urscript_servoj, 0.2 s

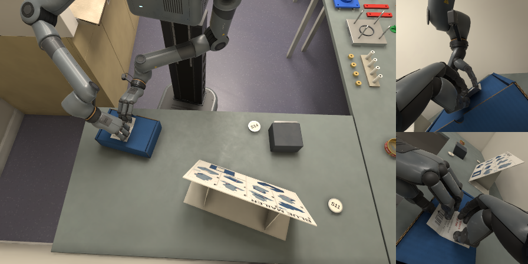R joints 42 56 -64 103 88 -48 -40, 496 -111 91, -5 -3 -100, 12 99 -3, 28, tips 17 24 123, 26 69 124, 6 68 123, -15 71 121. L joints -12 -1 -57 98 89 53 -97, 438 -107 101, 73 0 -68, -68 -1 -73, 18, tips 17 -29 123, 25 -63 124, 6 -63 125, -14 -63 121. Torso joints 734. Base. Camera 826 331 1020, -40 -12 -91, -26 97 -1
servoj([0.7393, 0.9718, -1.1247, 1.7903, 1.5380, -0.8409, -0.6935]) # right
rq_move(180) # right
set_thumb([0.017, 0.024, 0.123]) # right
set_index([0.026, 0.069, 0.124]) # right
set_middle([0.006, 0.068, 0.123]) # right
set_ring([-0.015, 0.071, 0.121]) # right
servoj([-0.2065, -0.0238, -0.9896, 1.7112, 1.5615, 0.9242, -1.7016]) # left
rq_move(208) # left
set_thumb([0.017, -0.029, 0.123]) # left
set_index([0.025, -0.063, 0.124]) # left
set_middle([0.006, -0.063, 0.125]) # left
set_ring([-0.014, -0.063, 0.121]) # left
set_torso([0.734])
set_base([0.000, 0.000, 0.0000])

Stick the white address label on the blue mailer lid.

servoj([0.7383, 0.9625, -1.1342, 1.7751, 1.5349, -0.8456, -0.6941]) # right
rq_move(166) # right
set_thumb([0.016, 0.024, 0.123]) # right
set_index([0.026, 0.074, 0.126]) # right
set_middle([0.006, 0.074, 0.127]) # right
servoj([-0.2427, -0.0180, -0.9598, 1.8116, 1.7735, 0.9086, -1.9003]) # left
rq_move(212) # left
set_thumb([0.017, -0.030, 0.123]) # left
set_base([0.000, 0.000, 0.0003])
